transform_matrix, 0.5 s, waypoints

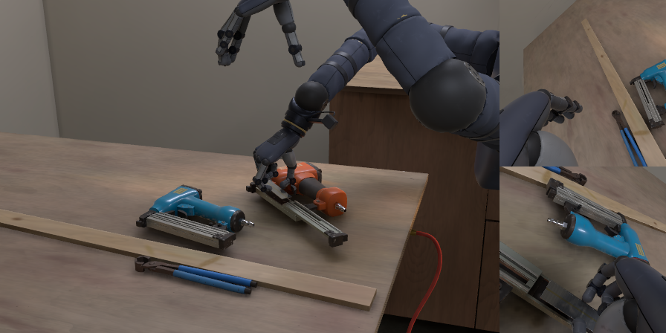R 551 46 41, 0 0 -100, 67 74 0, 11, tips 18 28 107, 18 64 108, 6 45 63, -10 43 56, -22 42 50. L 462 370 412, 0 0 -100, -100 0 0, 96, tips 15 12 123, 21 -106 124, 4 -106 125, -13 -107 122, -28 -104 102. Camera 93 1448 655, 32 -88 -35, -94 -34 -3
right matrix: -0.740 0.672 0.001 0.551 0.672 0.740 -0.004 0.046 -0.003 -0.003 -1.000 0.041; gripper: 0.011; thumb: 0.018 0.028 0.107; index: 0.018 0.064 0.108; middle: 0.006 0.045 0.063; ring: -0.010 0.043 0.056; little: -0.022 0.042 0.050
left matrix: 0.002 -1.000 0.000 0.462 -1.000 -0.002 0.000 0.370 0.000 0.000 -1.000 0.412; gripper: 0.096; thumb: 0.015 0.012 0.123; index: 0.021 -0.106 0.124; middle: 0.004 -0.106 0.125; ring: -0.013 -0.107 0.122; little: -0.028 -0.104 0.102

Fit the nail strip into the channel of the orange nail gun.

right matrix: -0.740 0.673 0.000 0.553 0.673 0.740 -0.005 0.047 -0.003 -0.003 -1.000 0.030; gripper: 0.000; thumb: 0.018 0.033 0.104; index: 0.019 0.057 0.105; little: -0.021 0.041 0.051
